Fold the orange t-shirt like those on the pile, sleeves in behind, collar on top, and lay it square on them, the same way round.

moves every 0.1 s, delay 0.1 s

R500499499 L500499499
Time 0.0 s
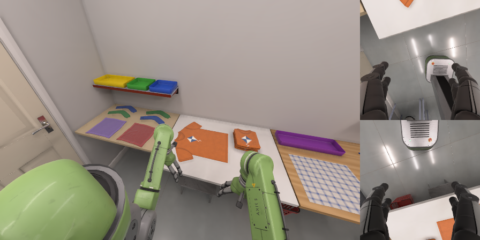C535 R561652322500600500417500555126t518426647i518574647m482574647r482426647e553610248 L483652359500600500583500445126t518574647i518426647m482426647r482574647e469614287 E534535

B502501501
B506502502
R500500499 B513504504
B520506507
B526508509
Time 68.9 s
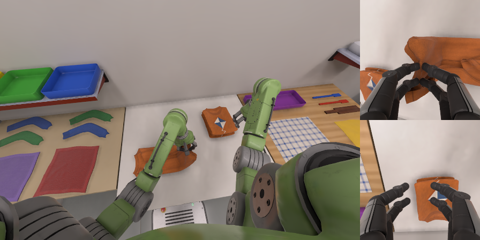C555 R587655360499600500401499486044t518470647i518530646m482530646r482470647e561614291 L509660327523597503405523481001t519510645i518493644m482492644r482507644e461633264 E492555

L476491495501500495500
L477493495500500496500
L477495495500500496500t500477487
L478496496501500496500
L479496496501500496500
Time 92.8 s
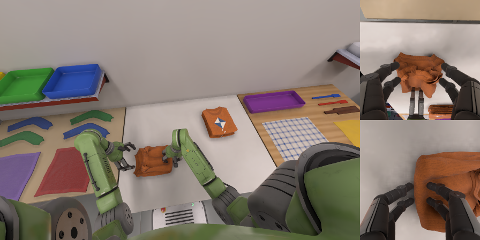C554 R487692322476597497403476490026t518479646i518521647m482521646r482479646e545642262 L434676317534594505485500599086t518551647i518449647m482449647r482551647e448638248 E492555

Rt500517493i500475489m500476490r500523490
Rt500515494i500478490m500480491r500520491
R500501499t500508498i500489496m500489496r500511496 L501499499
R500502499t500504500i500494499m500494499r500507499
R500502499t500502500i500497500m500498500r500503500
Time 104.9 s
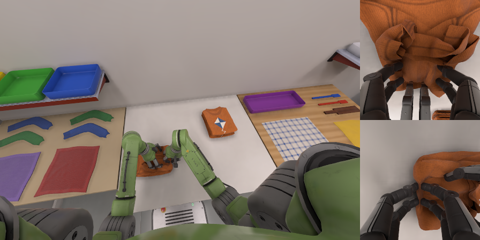C554 R486693322476597497404475490001t519492644i518509644m482507644r482491644e545643262 L468688321531595504486500599070t518543647i518457647m482457647r482543647e450640242 E492555

L495502498i500500499
L494501498
L494501499t500501500
L494501499
L494500499t500503500i500497500m500498500r500502500
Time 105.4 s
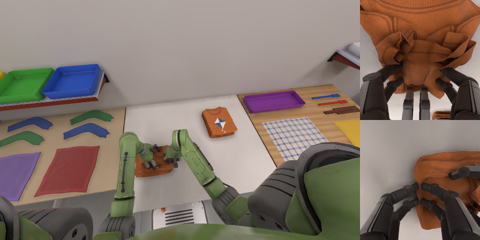C554 R486693322476597497404475490001t519492644i518509644m482507644r482491644e545643262 L465689321531595504486500599069t518542646i518457646m482457647r482543647e450640242 E492555

L494500498
L494500499t500503500r500501500
L494500499i500498500
L494500499t501502501
L494500499
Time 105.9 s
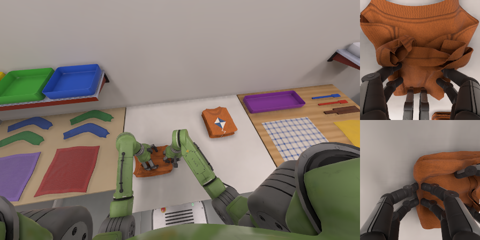C554 R486693322476597497404475490001t519492644i518509644m482507644r482491644e545643262 L462689320531595504486500599075t518545646i518454646m482455647r482545647e450640242 E492555

L494500499
L494500499t501502500i500499500m500498500r500502500
L494501498i500498500
L494501498t500502500
L494500499
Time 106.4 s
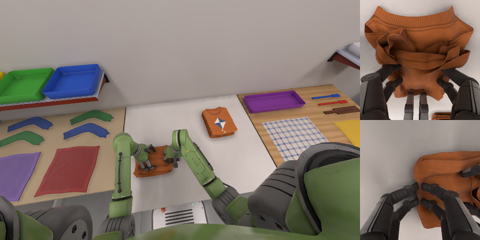C554 R486693322476597497404475490001t519492644i518509644m482507644r482491644e545643262 L459689320531595504486500599078t519547647i518453646m482454647r482546647e450640242 E492555

L494500499
L494500499
L495500499t501501499
L494500499
L494500499t501502499i500498500m500498500r500503500
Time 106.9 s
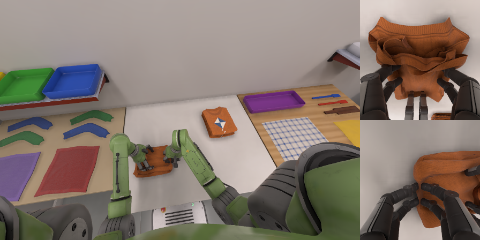C554 R486693322476597497404475490001t519492644i518509644m482507644r482491644e545643262 L456689319531595504486500599080t518548647i518452646m482453647r482546647e451640242 E492555

L494500499t500502500i500497500
L494500499m500498500r500502500
L494500499
L495500499
L495500498
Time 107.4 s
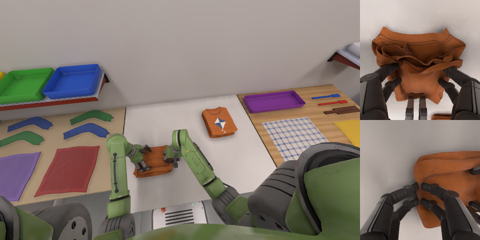C554 R486693322476597497404475490001t519492644i518509644m482507644r482491644e545643262 L453689319531595504486500599084t519550646i518450646m482452647r482549647e451640242 E492555

L494500498t500499501i500500501
L494500498t500500501i500499501m500498500r500502500
L495500499t500501500i500498500
L494500499i500498500m500498500
L494500499
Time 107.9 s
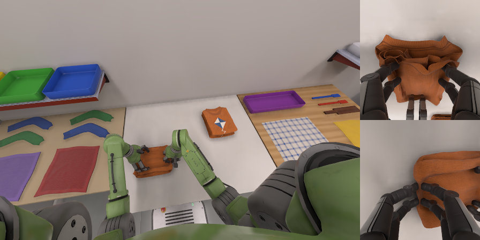C554 R486693322476597497404475490001t519492644i518509644m482507644r482491644e545643262 L450689318531595504486500599086t518551647i518449647m482450647r482550647e451640242 E492555

L494500499
L494500499
L494500499
L495500498
L495500498i500501499
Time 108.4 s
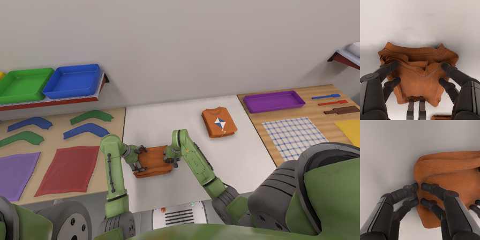C554 R486693322476597497404475490001t519492644i518509644m482507644r482491644e545643262 L446689318531595504486500599088t518552646i518448647m482449647r482550647e450640243 E492555

L495500499
L494500499
L494500499
L495499499
L495499499
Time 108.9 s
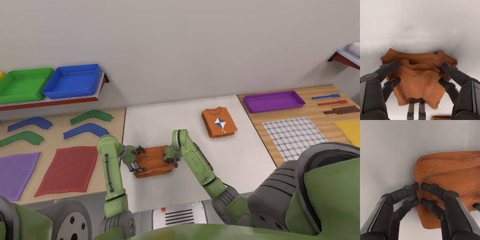C554 R486693322476597497404475490001t519492644i518509644m482507644r482491644e545643262 L443689318531595504486500599086t518551646i518449646m482449647r482550647e450640243 E492555

L494500499
L495500499
L497499499
hold
hold
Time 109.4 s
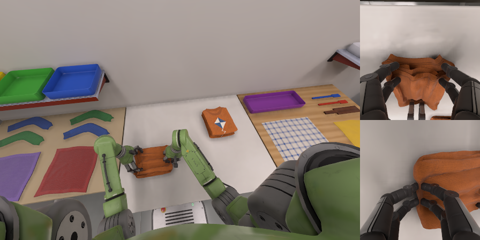C554 R486693322476597497404475490001t519492644i518509644m482507644r482491644e545643262 L441689317531595504486500599086t518551646i518449646m482449647r482550647e450640244 E492555

hold
hold
L494499499
L487498498
L485497498500499501500
L486494498500498502500
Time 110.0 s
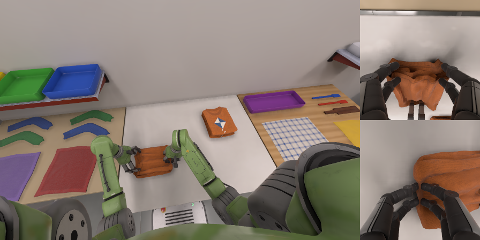C554 R486693322476597497404475490001t519492644i518509644m482507644r482491644e545643262 L437689317531595504486500599086t518551646i518449646m482449647r482550647e450640245 E492555

L487488499499497504500
L488481499498496506500
L490476500498495507500
L490474501498494506500
L491476502497493505500
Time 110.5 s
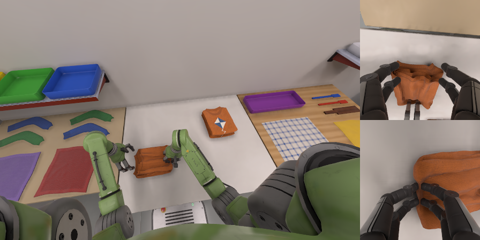C554 R486693322476597497404476490001t519492644i518509644m482507644r482491644e545643262 L430680317522598504478501598086t518551646i518449646m482449647r482550647e449637246 E492555

Re500501499 L491478503497492505500e497484506
Re500502499 L492480503498492505500e498483504
Re500502499 L492481503498492505500e499483504
Re500502500 L493482503498493505500e498484504
Re500502500 L494483504499493505500e498485505
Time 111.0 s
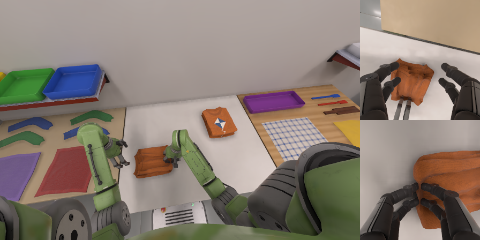C554 R486693322476597497404475490001t519492644i518509644m482507644r482491644e545644262 L425670319513599502464502593086t518551646i518449646m482449647r482550647e448630249 E492555

Re500502500 L495486504499493504500e499487504
Re500502500 L496487504499494503500e499488505
Re500502499 L497489503499495503500e499490504
Re500502499 L498491503499495503500e499492504
L499495501
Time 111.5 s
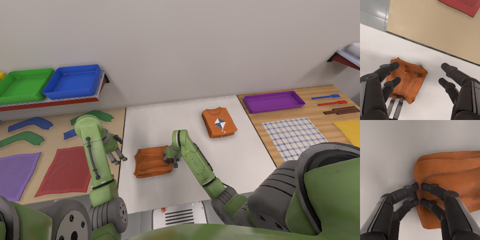C554 R486693322476597497404475490001t519492644i518509644m482507644r482491644e545645262 L422663321506600501454502589086t518551646i518449646m482449647r482550647e447623252 E492555

Re500492500
L500499499
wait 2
R500498499
R498493498
R497489498
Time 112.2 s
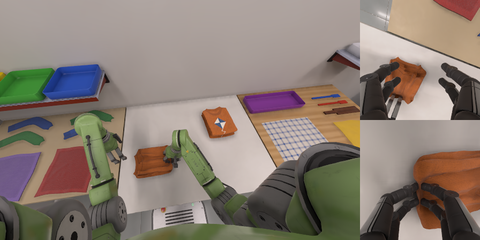C554 R486693322476597497404476490001t519492644i518509644m482507644r482491644e545645262 L422662321505600501453502588086t518551646i518449646m482449647r482550647e447622252 E492555

R497487499
R497485499
R496483499
R496482499
R496482500
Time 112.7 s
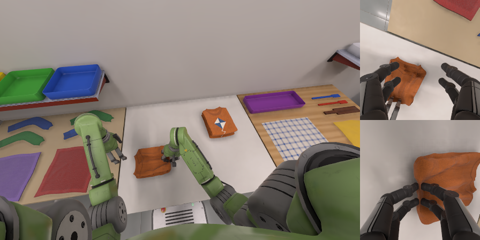C554 R484686321476597497404476490001t519492644i518508644m482507644r482491644e544644263 L422662321505600501453502588086t518551646i518449646m482449647r482550647e447622252 E492555

R496481500
R496480500
R496479499500500499500
R496479500
R495478501500500499500
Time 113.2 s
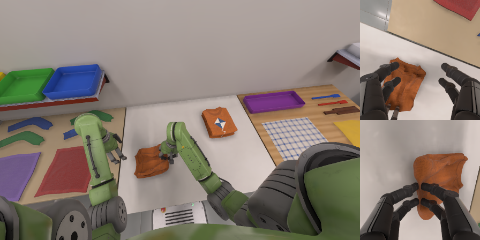C555 R482676321477597497403476490001t519492644i518508644m482507644r482491644e541642266 L422662321505600501453502588086t518551646i518449646m482449647r482550647e447622252 E492555

R495477502
R495477502501500499500
R496477502
R497477503501500499500
R497477503
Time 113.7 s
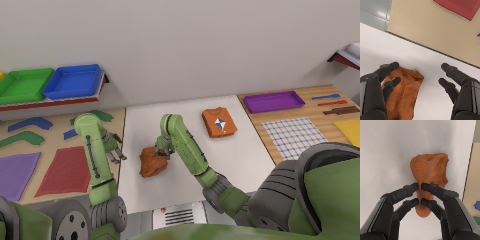C555 R479664323478598498403478490001t519492644i518508644m482507644r482491644e537638271 L422662321505600501453502588086t518551646i518449646m482449647r482550647e447622252 E492555

R498477504501500499500
R499478504501499499500
R500479505502499499500
R501480505503499499500
R502480506503498499500
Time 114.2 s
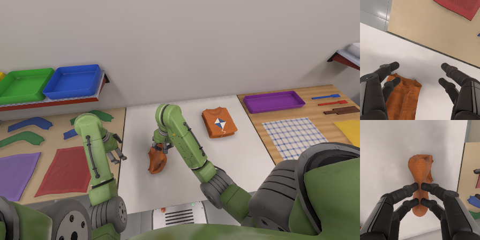C555 R478653325480598500403480488001t519492644i518508644m482507644r482491644e534629274 L422662321505600501453502588086t518551646i518449646m482449647r482550647e447622252 E492555

R502480506503498499500
R502481506503499500500
R502483506503499500500
R503484507503499500500
R504484507503499499500
